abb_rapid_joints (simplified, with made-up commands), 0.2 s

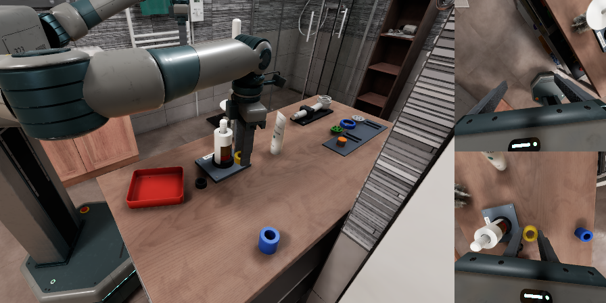R joints 99 39 -98 78 -82 89 -152, 707 -306 110, -1 0 -100, 17 -99 -1, 38. L joints 115 42 -94 104 -69 97 -116, 563 215 253, 0 0 -100, 0 -100 0, 128. Torso joints 668. Camera 593 -798 491, 12 80 -59, 99 -14 2
T_ROB_R: MoveAbsJ [99.2,39.4,-98.3,77.7,-82.1,89.2,-152.2], v10, fine, tool0;
T_ROB_R: g_MoveTo 38.3;
T_ROB_L: MoveAbsJ [114.7,41.6,-94.5,104.5,-69.2,96.9,-116.4], v10, fine, tool0;
T_ROB_L: g_MoveTo 128.0;
Set_torso [668.2];

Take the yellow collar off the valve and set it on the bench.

T_ROB_R: MoveAbsJ [94.1,40.1,-99.4,77.1,-85.5,84.0,-149.3], v300, fine, tool0;
T_ROB_R: g_MoveTo 34.6;
